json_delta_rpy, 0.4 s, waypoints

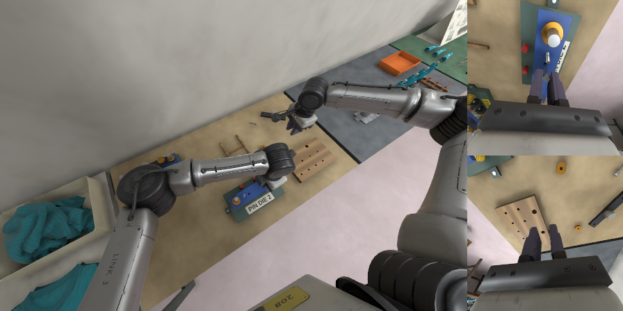R 469 -401 195, 0 0 -100, 100 0 0, 19. L 334 -205 153, 0 2 -100, -99 -11 0, 12. Base. Head -24 62. Camera 218 -26 699, 42 -19 -89, -41 -91 0

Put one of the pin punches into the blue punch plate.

{"right": {"position": {"x": 0.0, "y": 0.4, "z": 0.0}}, "left": {"position": {"x": 0.0, "y": 0.0, "z": -6.0}, "rotation": {"roll": -0.2, "pitch": -0.1, "yaw": 0.0}, "grip": 0.00}, "base": {"forward": 0.0, "left": -0.1, "turn_left": 0.0}}
